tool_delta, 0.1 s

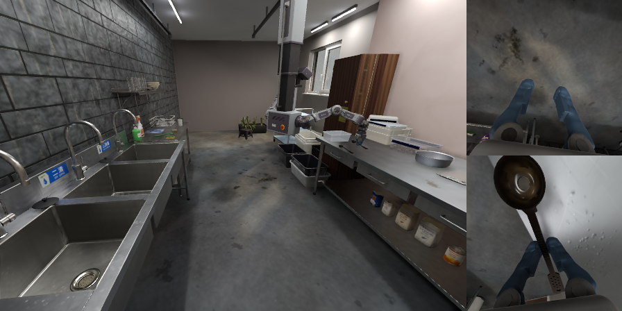R 1129 506 1597, 0 100 -1, 100 0 0, 7. L 714 442 2336, 0 100 0, 6 0 -100, 28. Base. Camera 1408, 0 36 93, 100 1 0

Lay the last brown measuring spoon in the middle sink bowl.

R500500500500500500498 L500500500 B500500446
